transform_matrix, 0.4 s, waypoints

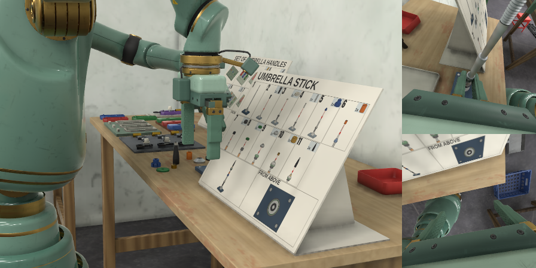R 291 -407 161, 0 0 -100, 0 -100 0, 110. L 474 -55 122, 0 -74 -68, -100 0 0, 14. Base. Camera -26 -1220 353, 36 91 -19, 93 -36 1
right matrix: 1.000 -0.001 -0.001 0.291 -0.001 -1.000 0.000 -0.407 -0.001 0.000 -1.000 0.161; gripper: 0.110
left matrix: -0.003 -1.000 0.003 0.474 -0.677 0.000 -0.736 -0.055 0.736 -0.004 -0.677 0.122; gripper: 0.014
base: 0.000 0.000 0.000

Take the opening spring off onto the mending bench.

left matrix: -0.004 -1.000 0.005 0.474 -0.677 -0.001 -0.736 -0.055 0.736 -0.006 -0.677 0.150; gripper: 0.009
